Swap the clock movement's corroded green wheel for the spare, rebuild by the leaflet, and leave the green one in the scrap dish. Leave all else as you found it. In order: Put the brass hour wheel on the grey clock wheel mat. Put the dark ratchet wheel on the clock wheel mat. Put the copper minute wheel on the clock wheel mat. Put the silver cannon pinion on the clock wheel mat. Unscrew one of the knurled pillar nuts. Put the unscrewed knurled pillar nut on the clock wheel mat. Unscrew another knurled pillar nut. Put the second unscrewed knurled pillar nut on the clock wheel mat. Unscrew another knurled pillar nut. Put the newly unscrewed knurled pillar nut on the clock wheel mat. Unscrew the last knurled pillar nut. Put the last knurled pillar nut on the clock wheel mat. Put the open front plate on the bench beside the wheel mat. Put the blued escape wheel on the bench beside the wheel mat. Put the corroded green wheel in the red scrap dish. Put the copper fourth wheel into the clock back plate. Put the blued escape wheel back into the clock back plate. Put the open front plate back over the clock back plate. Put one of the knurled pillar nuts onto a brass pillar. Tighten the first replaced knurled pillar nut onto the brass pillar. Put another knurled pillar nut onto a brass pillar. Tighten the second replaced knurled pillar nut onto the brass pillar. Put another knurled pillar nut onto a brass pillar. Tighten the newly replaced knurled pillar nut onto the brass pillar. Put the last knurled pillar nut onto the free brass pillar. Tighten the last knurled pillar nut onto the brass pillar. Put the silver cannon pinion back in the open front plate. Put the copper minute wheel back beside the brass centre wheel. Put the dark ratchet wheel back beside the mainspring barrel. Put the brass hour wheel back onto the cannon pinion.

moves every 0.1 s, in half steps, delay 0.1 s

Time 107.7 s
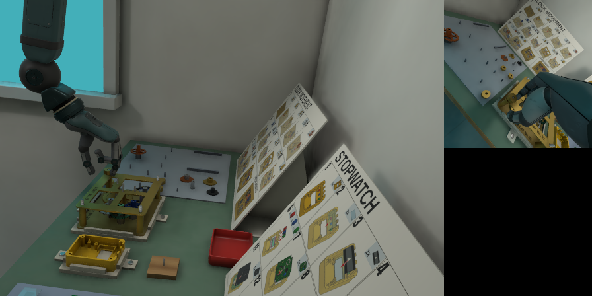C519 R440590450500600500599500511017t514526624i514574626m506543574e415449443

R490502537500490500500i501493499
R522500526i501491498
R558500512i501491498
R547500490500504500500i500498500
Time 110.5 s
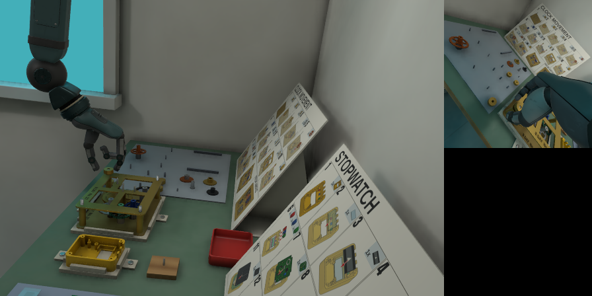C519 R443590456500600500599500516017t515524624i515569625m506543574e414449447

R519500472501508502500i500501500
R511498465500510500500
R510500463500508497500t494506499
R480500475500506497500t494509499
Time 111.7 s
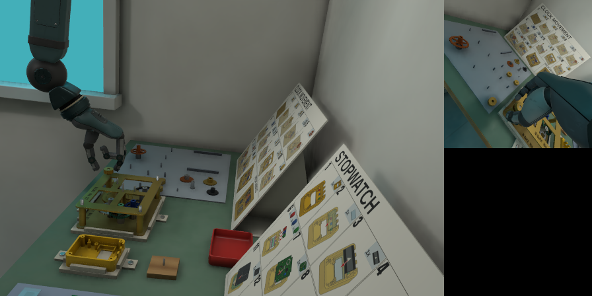C519 R443590456500600500599500517016t515525624i515569625m506543574e414449447

R519500472500508500500
R510498466499508498500t497503500i500502501
R516500464500508500500t493505499i500501500
R518500477500506500500t493509499
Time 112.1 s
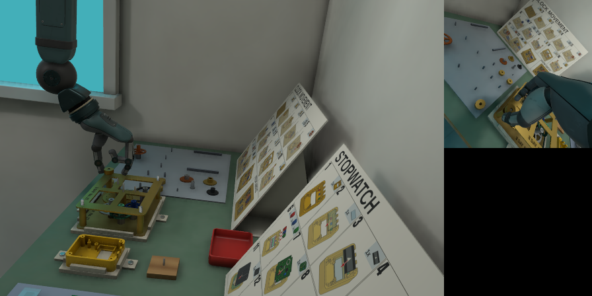C519 R447590452500600500599500512023t520518625i515568625m506543574e415449444

Rt496511499
Rt499508499
hold
hold
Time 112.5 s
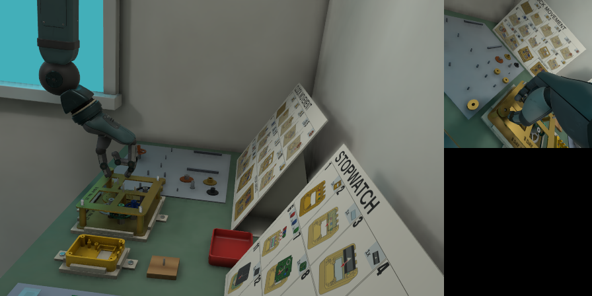C519 R449590449500600500600500509014t512527624i515569625m506543574e415449442

Rt502500500
R479500498t503497500
R442500495t503496501
R438500503500498500500t502495501
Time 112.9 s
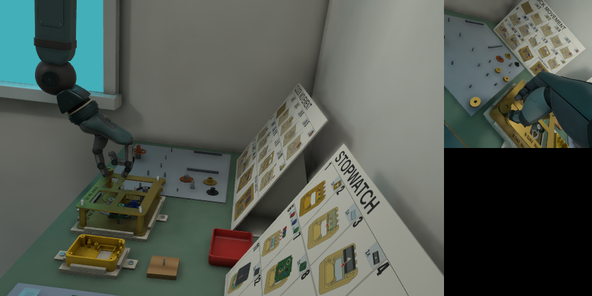C519 R446590448500600500600500509014t514527624i515569625m506543574e415449442

R471500521500494500500t501498500
R490500534500490500500t500499500
R486502539500488500500i501496500
R502502533i502492499
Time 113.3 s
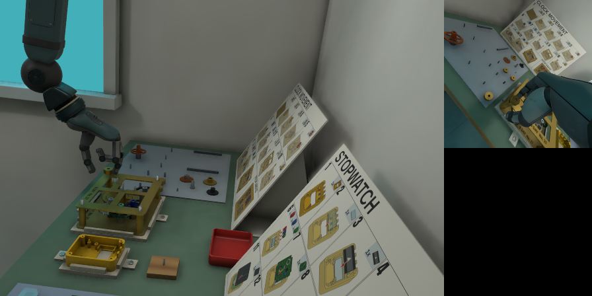C519 R440590453500600500599500514020t515524624i514576626m506543574e414449445

R544500520i502490499
R558500502500502500500i501494499
R530500481500506500500i499500500
R511498467500508500500
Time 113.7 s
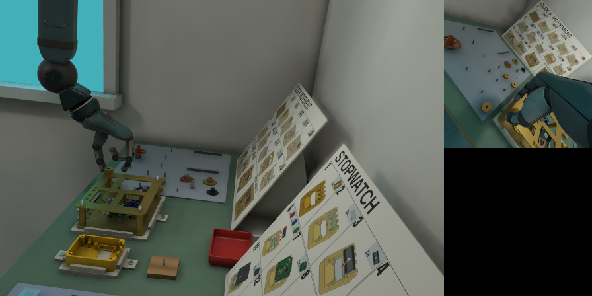C519 R446590456500600500599500516018t516522625i516567625m506543574e414449447

R515498462500510500500t496505499
R499500468500508497500i500501500
R457500482t496510499
R441500500500498500500
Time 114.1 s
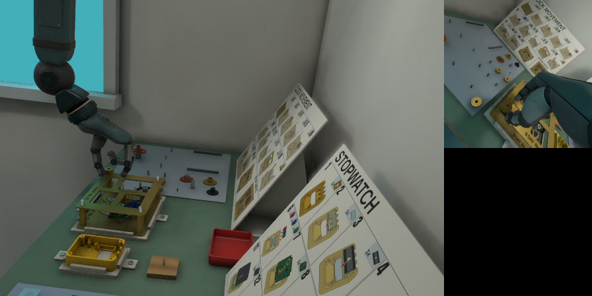C519 R446590449500600500600500509018t515523624i515569625m506543574e415449442

R468498521500494500500t500501500
R492500533500490500500t501498500
R488502538498488501500
R502502533i502493499
